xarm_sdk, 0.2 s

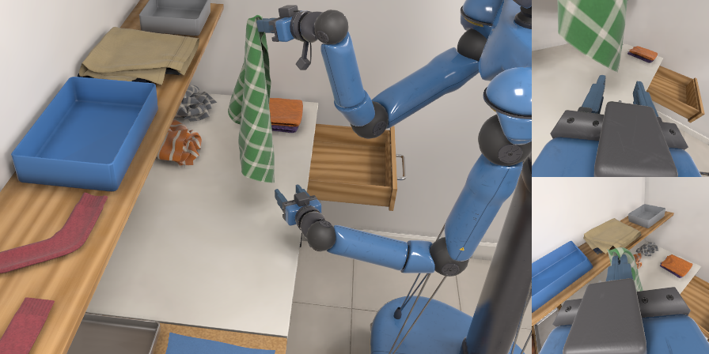R 642 -63 1402, 75 -59 -30, -62 -79 0, 2. L 554 16 941, 46 -88 -14, -89 -46 0, 52. Base. Camera 459 1408 2083, 9 -78 -62, -99 -13 2
right.set_servo_cartesian([641.6, -62.7, 1402.4, -179.5, -72.5, -38.4])
right.set_gripper_position(21)
left.set_servo_cartesian([554.3, 16.4, 940.9, -179.7, -81.9, -62.7])
left.set_gripper_position(470)
base.move(0.0, 0.0, 0.0)

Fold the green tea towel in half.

right.set_servo_cartesian([641.4, -62.7, 1402.5, -179.5, -72.5, -38.5])
right.set_gripper_position(0)
left.set_servo_cartesian([558.4, 9.9, 939.5, -181.1, -82.3, -61.3])
base.move(0.0, 0.2, 0.0)
